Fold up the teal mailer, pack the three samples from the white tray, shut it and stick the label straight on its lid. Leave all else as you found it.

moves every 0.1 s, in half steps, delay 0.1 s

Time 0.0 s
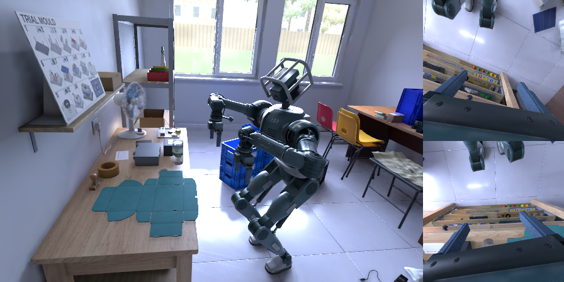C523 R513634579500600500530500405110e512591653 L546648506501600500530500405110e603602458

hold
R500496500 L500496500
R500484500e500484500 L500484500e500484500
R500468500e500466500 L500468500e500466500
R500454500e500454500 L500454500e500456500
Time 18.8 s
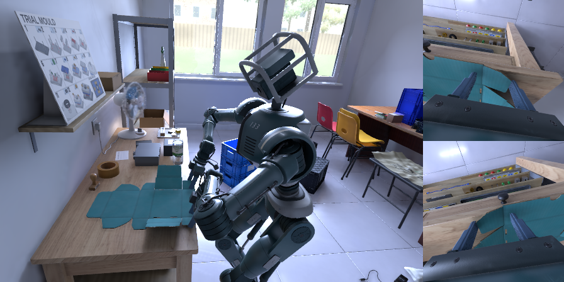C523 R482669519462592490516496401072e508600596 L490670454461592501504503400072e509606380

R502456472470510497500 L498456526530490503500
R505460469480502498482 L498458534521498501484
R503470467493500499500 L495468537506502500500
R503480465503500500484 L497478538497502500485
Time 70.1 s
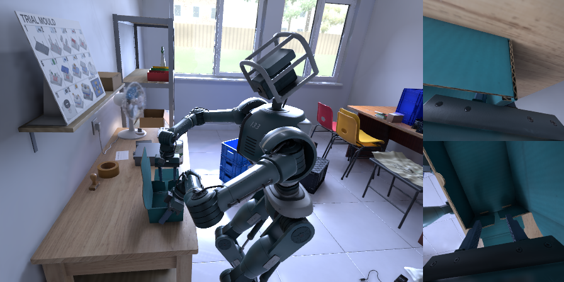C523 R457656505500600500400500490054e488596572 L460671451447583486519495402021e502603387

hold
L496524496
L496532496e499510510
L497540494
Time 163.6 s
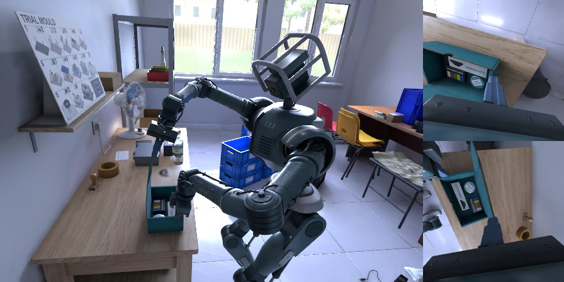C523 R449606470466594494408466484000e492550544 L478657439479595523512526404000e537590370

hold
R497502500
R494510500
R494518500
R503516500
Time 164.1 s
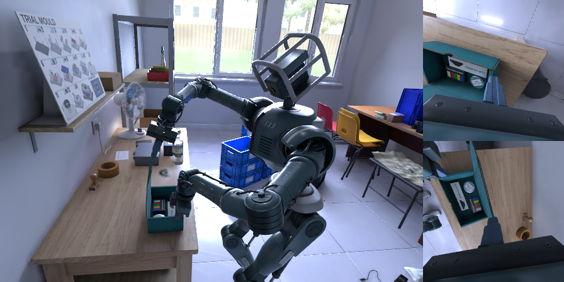C523 R448607471466594495407466484000e491551544 L478657439479595523512526404000e537590370

R514512502
R521516504
R524522504499500499500
R528534505e500500511
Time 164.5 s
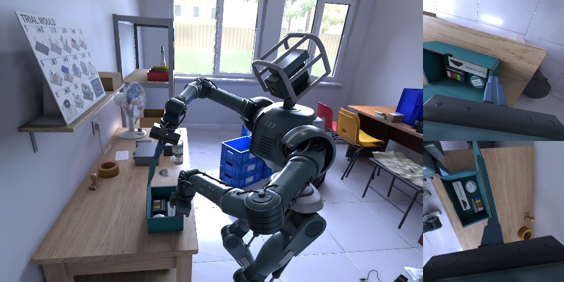C523 R452609471465594494408465484000e491551546 L478657439478595523512526404000e537590370

R531544505
R524548504
R517548502
R510546501
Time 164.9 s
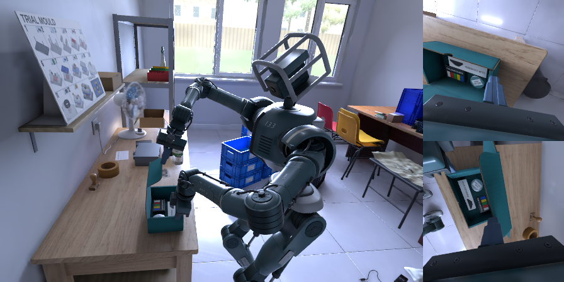C523 R458616472466594494408465484000e491551548 L478657439478595523512526404000e537590370

R506544500
R500540500
R496538499
R493536499
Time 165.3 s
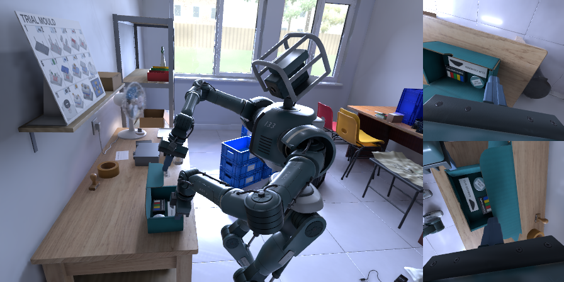C523 R459624472466594494408465484000e490555547 L478657439479595523512526404000e537590370

R490534496
R487530496
R484528496
R484524496
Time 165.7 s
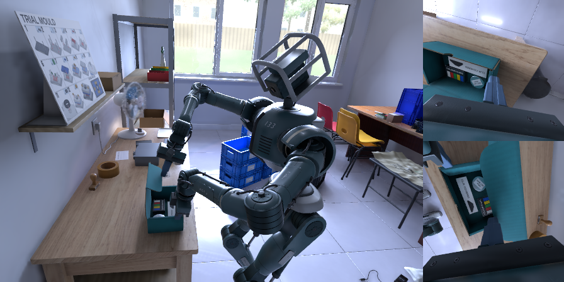C523 R457630472466594494407465484000e489558546 L478657439479595523512526404000e537590370

R484520496
R487516496
R490510496
R506492500
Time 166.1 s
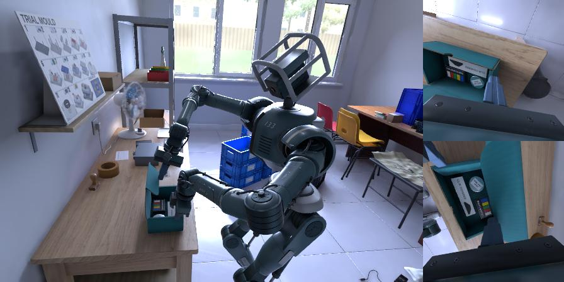C523 R454633472466594494407465484000e488561545 L478657439479595523512526404000e537590370

R521474504
R524456504
R517452502
R508468500
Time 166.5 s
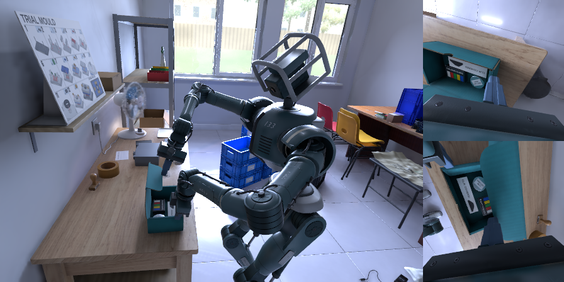C523 R458626472466594494408465484000e489558547 L478657439479595523512526404000e537590370

hold
hold
hold
R506482511497498497510e506486517 L498476493499508501510
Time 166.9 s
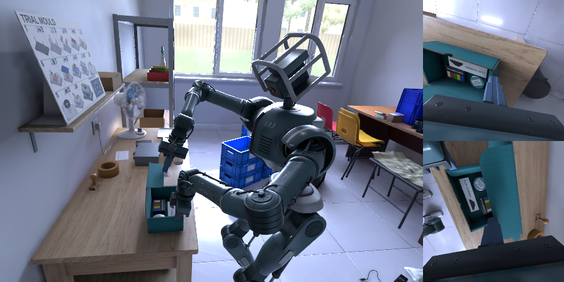C523 R459624472466594494408465484000e490556547 L478657439479595523512526404000e537590370

R512464525493498493512 L493442485497520506500
R507466545488498489500 L481424474498542514500
R497484561483496483512 L475432462499560518509
R489496570480496481500 L470440453498568520500
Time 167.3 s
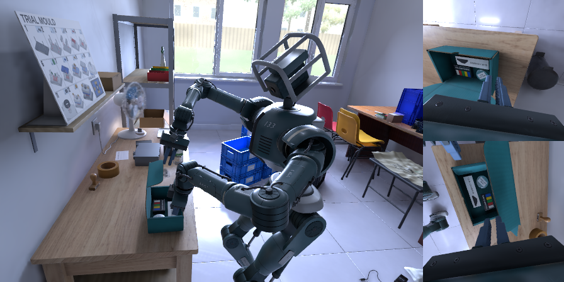C523 R460618479472595487406470485016e491554556 L475646435478594527489525404014e539586367

R485500571478496479508 L471444456498568520507
R478502567480496481500 L472444457498570523500
R468504560480496481504 L471444456498570523506
R458504551480496481500 L465448461496570521500e489486506
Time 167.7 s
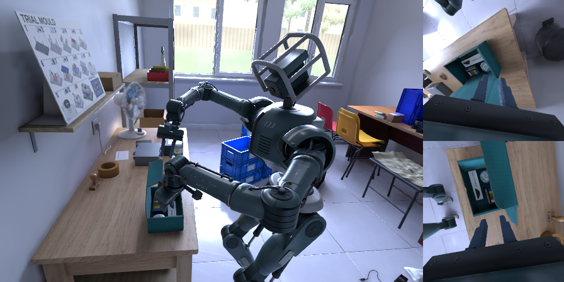C523 R456618494486595472403481485032e495561575 L469633425479591537441518421029e544583364

R449506542481496482500e503528517 L460454470496570521503e478486518
R441510533484496482500 L451462484496568521500
R438512521484496485503 L448474494496564521500
R445524509487496488500 L451498508498554517500
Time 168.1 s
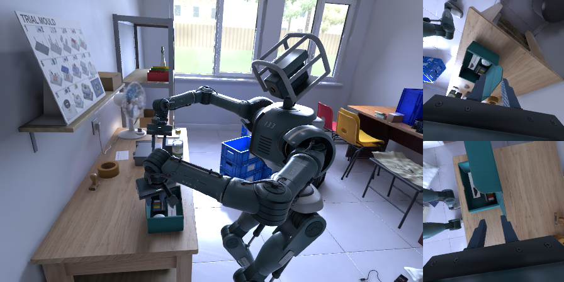C523 R445619502500591459401493484035e496567580 L460624419486589544409506459033e539581367

R462532500490498490500 L459516517499540513500
R480524495 L476516513499524510500
R493510499 L493508504499508504500
L500502500
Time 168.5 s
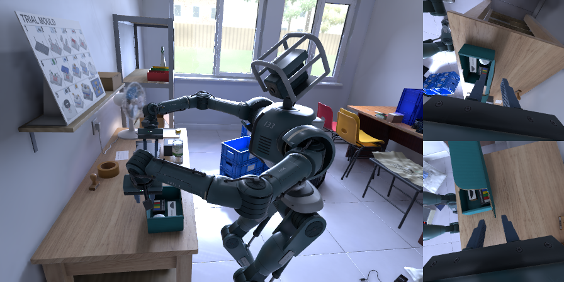C523 R438624502506588453401498483035e493573575 L453626422490588546401498483033e531583375

hold
R500500500500500500500
L500500500
R500510494500500500495 L499510504500500500494
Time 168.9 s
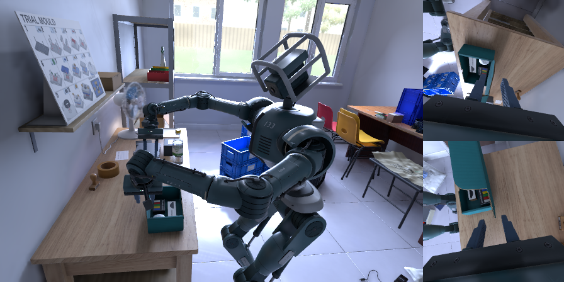C523 R438624502506588453401498483035e493573575 L453626422490588546402498483033e531583375

R500530483 L495532514
R501548473500498497495 L491550524500500497495
R502552472 L491554527e482516519
R501540479500500497495 L494540521500500497495
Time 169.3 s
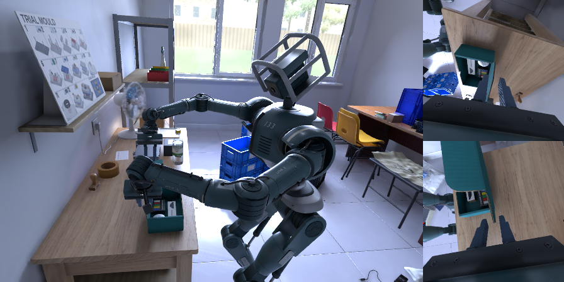C523 R438631498507588453402499482025e492576572 L452634425491588546402499483023e529586376

R501518490 L499518510500500500500
R500506497500500500495 L500504503500500500495
R500500500 L500500500
R500500500500500500495 L500500500500500500496
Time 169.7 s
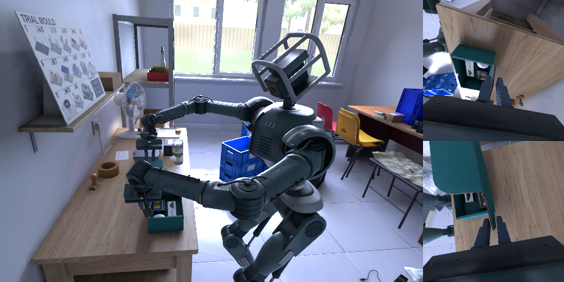C523 R438635496508588453402499482015e491578570 L452637427492588546401500483013e528587378

hold
R500500500500500500497 L500500500500500500497
hold
R500500500500500500497
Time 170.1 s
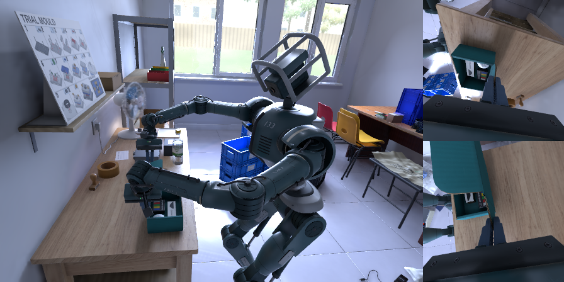C523 R438635496508588453402499482004e491578570 L452637427492588546401500483003e528587378

hold
R506500500500512503500 L504500501500486503497
R517500502499534504500 L516502504500464506500
R527502501497554509500 L526504508500446508500
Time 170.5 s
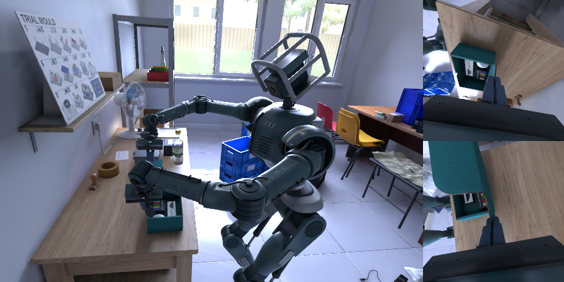C523 R439635496503588453401498489002e491578571 L452637428487588545403499476002e528587377

R531504499496566510504 L530506509500436511504
R531504496495568509500 L529506513503432511500
R530504495492564506500e515462517 L524508515505436510500
R527506492493560504500e507478507 L522508515506440508500e521510487
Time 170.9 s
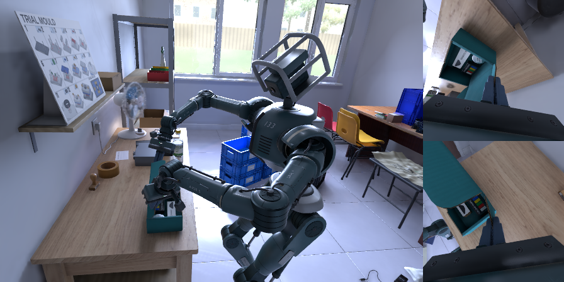C523 R444636496478586454405491529002e497573582 L457638430464586536420492440003e539586368

R527506489492560503500e499498499 L520510516507442510500e510522495
R524508487490562505500 L517510519507440510500
R522508485487562505500 L515512519509438508500
R521508481486566506500 L512512522510434510500
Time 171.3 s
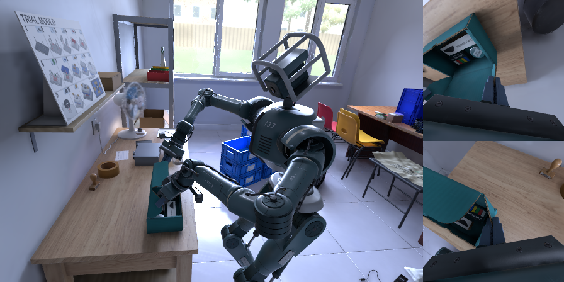C523 R451637494452581465431490571003e497571582 L462639434443580517459490409003e542589366

R521510478483568509500 L512516525512432514500
R519514477479568516504e467538439 L512518525513432521500
R519516483479554522500 L512522519511446527500
R517516491485528524500 L513522510505472527500
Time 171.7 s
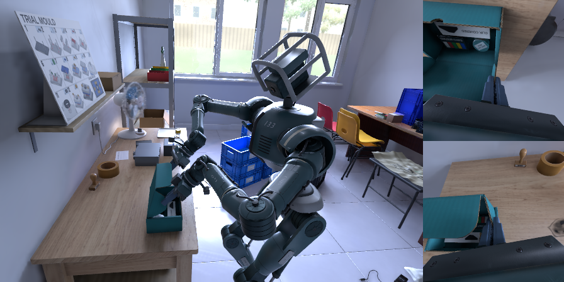C523 R455639490432571483472496596003e492578573 L465641439430571493507497400003e535597373

R514516500491506524500 L514522502498494526500
R513514501496494524500e495498490 L513522498494504524500
R510512504499494518500e491466478 L508518497493504519500e511516494
R504504501500496508500e494466483 L504512496496502507500e504504498
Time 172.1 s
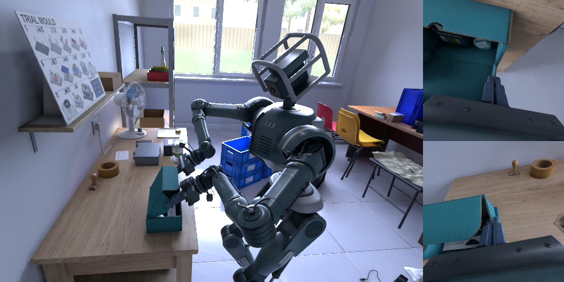C523 R458642490419556483477497597003e490583567 L468644440417555489512498401003e536605375

hold
hold
R500500500497500500500
hold
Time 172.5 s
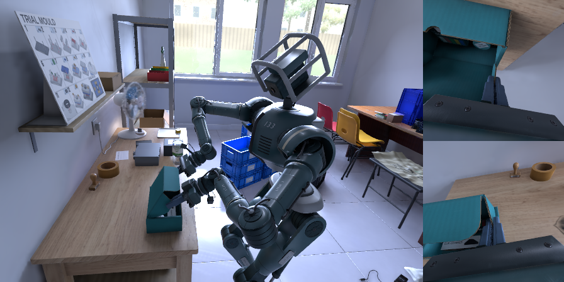C523 R458643490418554482476496597003e489579565 L468644440416554489511497401002e537606375

hold
R500500500499500499515
hold
hold
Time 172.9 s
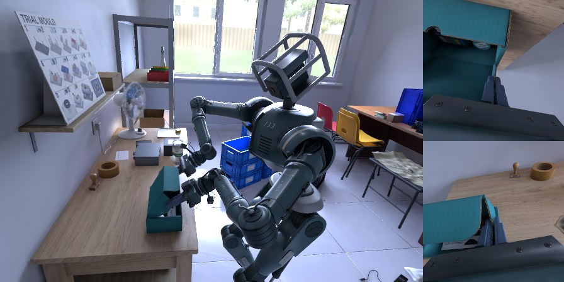C523 R458643490418555482477496597011e489579565 L468644440416554489511497401002e537606375

hold
R516488504500500500507
R550466514500498500500e505478513
R559450531506488494500e518456545
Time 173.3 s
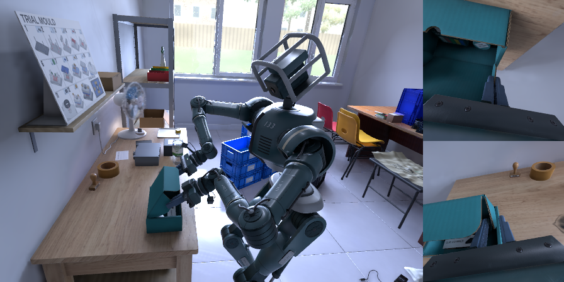C523 R461641490418555482476497597025e489579566 L468644440416554489511497401002e537606375

R533456556519470483500e546430596
R503464564528454474500e574424622
R490466548529448470500e578440610
R488466524526446470506
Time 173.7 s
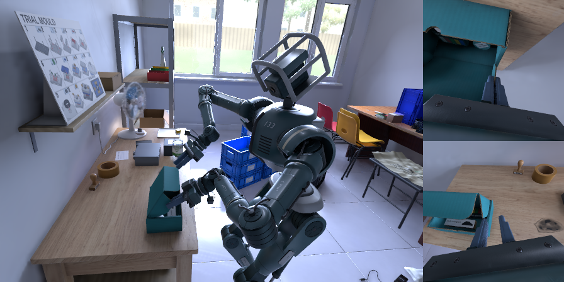C523 R467632501432568473453488588025e498567582 L468644440416554489511497401002e537606375

R484464502526446470500
R486466489528448471506
R487468482528448471500e489458465
R488470478529446470505e472492460
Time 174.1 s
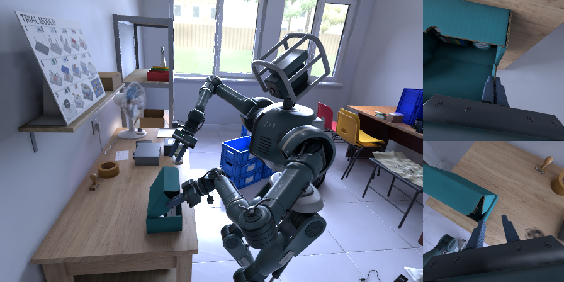C523 R463624502461586467422487561036e506554588 L468644440416554489511497401002e537606375

R491480466529446470500e456506439
R493492452527446468507
R495502435529446470500
R494510425529444470507
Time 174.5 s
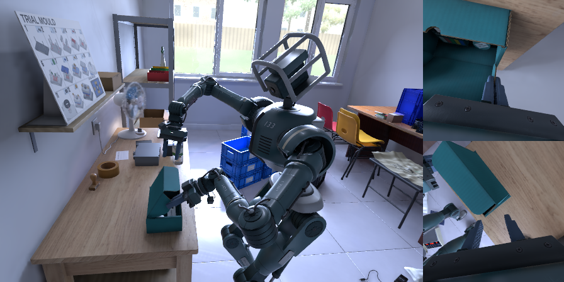C523 R461621493493597477403499524048e498554575 L468644440416554489511497401002e537606375

R492514421529444470500
R491512422528446471500
R494508442521460478500
R498504470510480490500
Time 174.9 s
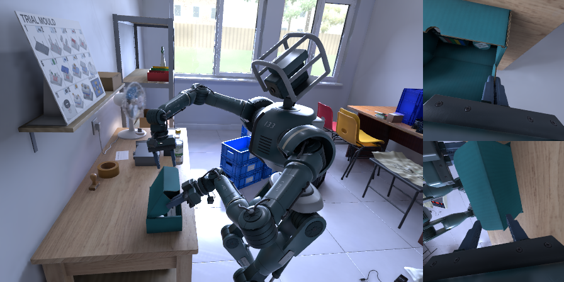C523 R460623477519598500403519487055e489559544 L468644440416554489511497401002e537606375

R497500494
hold
hold
hold
hold
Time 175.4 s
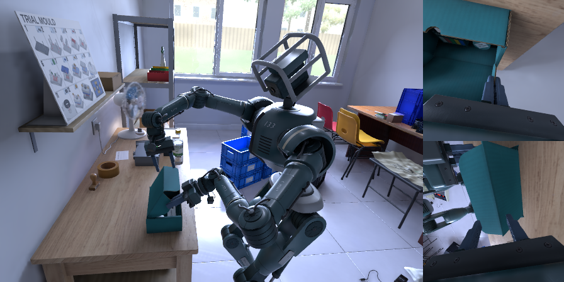C523 R460623475522598504404522483055e488561536 L468644440416554489511497401002e537606375

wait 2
R497512500 L499506499500498497490
R497526500
R496534499501502501500
R497530497500502503494
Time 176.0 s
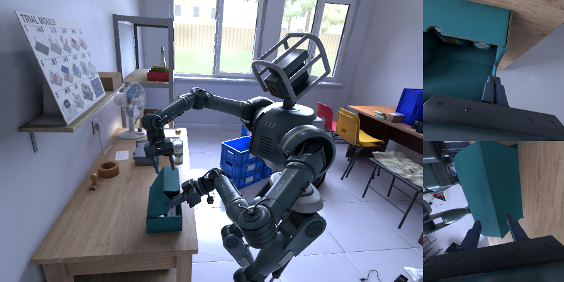C523 R460626475521598504404522483055e488562536 L468644440416554489511497401002e537606375

R499522499499500507500
R501514501499500513494
R503510500496500518500
R503510500496500521500 L500504497500500497516
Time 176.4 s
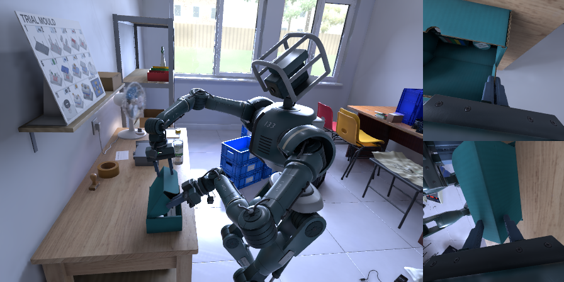C523 R460630475515599503402515483044e488563537 L468644440416554489511497401002e537606375

R501508501498500514500
R500504500
L497500500
L501496501
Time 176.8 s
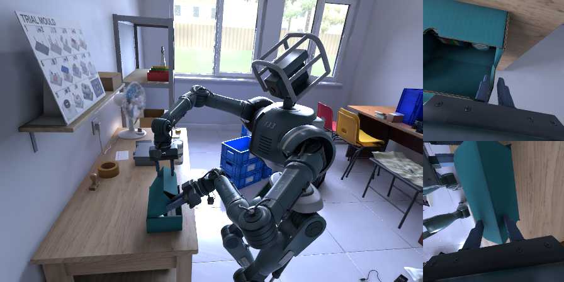C523 R460631475506600501402506483045e488561540 L469645440417554489511497401018e537606375

L527480504
L555466506501500496494
L558474500509502479500
L546494492516504460488
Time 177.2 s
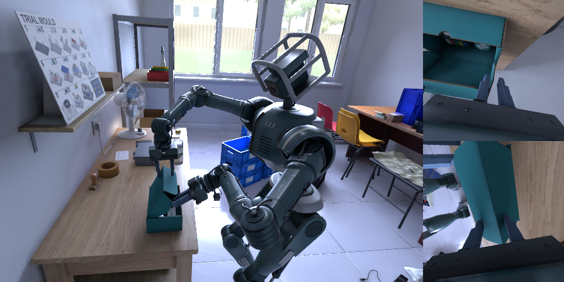C523 R460631475506600501402506483045e488561540 L476641441418557490511498401018e538605374

L532514486525506441500e525458465
L526526484532506431482e526458467
Re501494499 L511530488531506436500e515472481
L494534497527506446500e499490499
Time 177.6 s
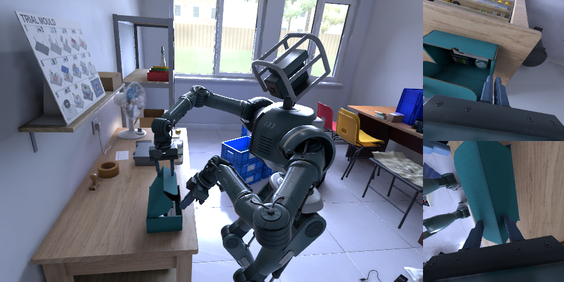C523 R460631475506600501402506483045e488561540 L482644438449586507509513401000e543598367

L476544505521504457500
L466554507519504463500
L476554505512504476500
L487546502
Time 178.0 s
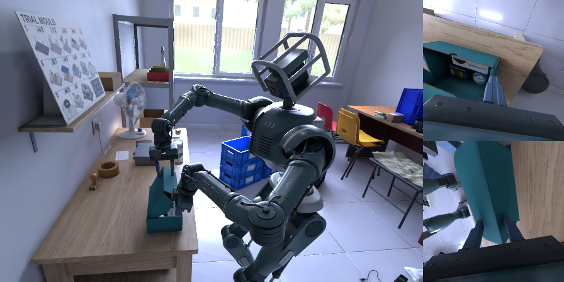C523 R460631475506600501402506483045e488560540 L477653439477595522511525404000e540598369

L499528499
hold
L503512500
hold
R500504500499500501497
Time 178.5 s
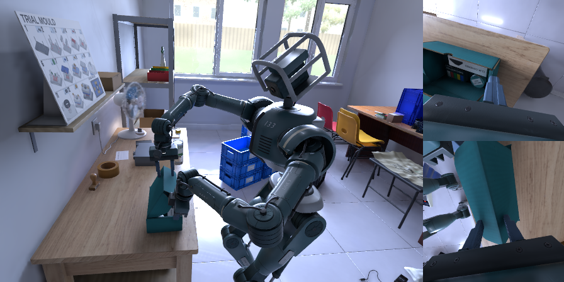C523 R460631475506600501402506483045e488560540 L476657439478595523511526404000e540601371

R504508501497500511497
R510514504496500524500
R514522505495500534500
R516524504494500541495
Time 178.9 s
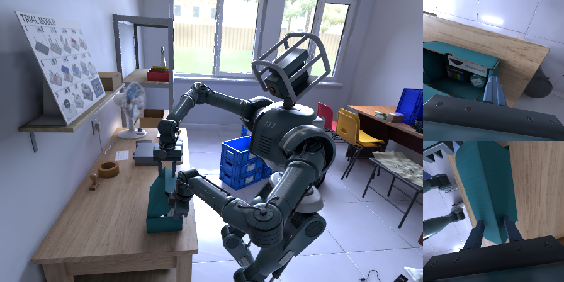C523 R461633475493600499402493483042e489558542 L476657439478595523511526404000e540601371

R516528504493500545500
R517530505491500550497
R514532505493500551500
R514532505493500548497
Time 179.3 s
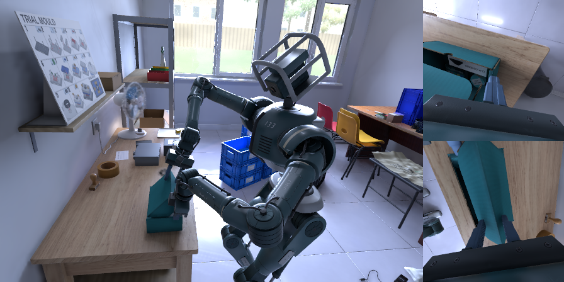C523 R465638476460591493410459485036e491551544 L476657439478595523511526404000e540601371

R511528503493500540500
R510526501495500528497e495518470
R507522501498500514500e497514477
R507520501e495512490
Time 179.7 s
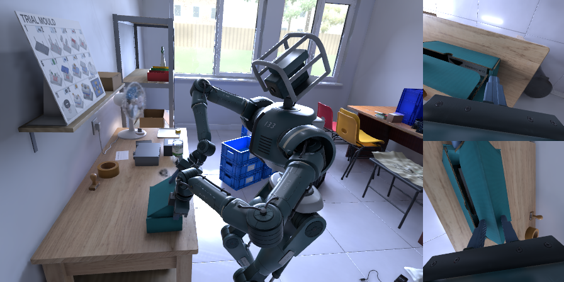C523 R467644477437577489424436487033e491552538 L476657439478595523511526404000e540601371

R506516500500500494500e494514503
R506516500501500490509e495516509
R507512501504500482500e496508518
R509508503506500470519e501496520
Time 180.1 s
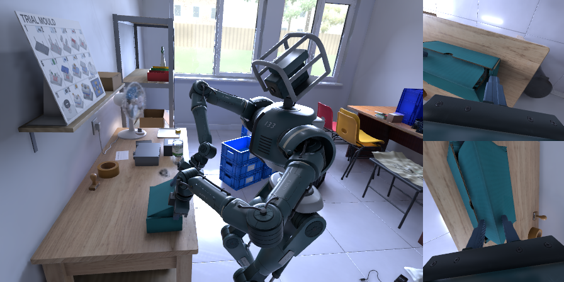C523 R469647477440580490422439486040e490555538 L476657439478595523511526404000e539601371

R511506503506500467500
R513504501503500470513
R517512500504500476500
R517518502504500482503
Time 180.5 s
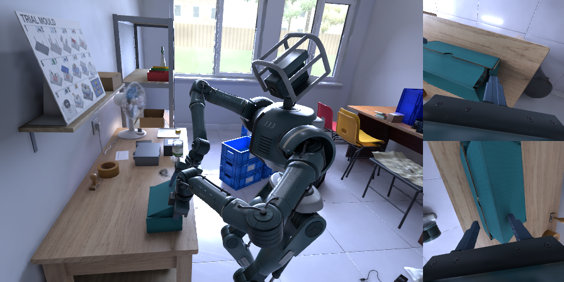C523 R472648477459591493410458485064e490554541 L476657439478595523511526404000e539601371

R517528502503500489500
R513532501501500493500
R508536500
R506538500500500497500
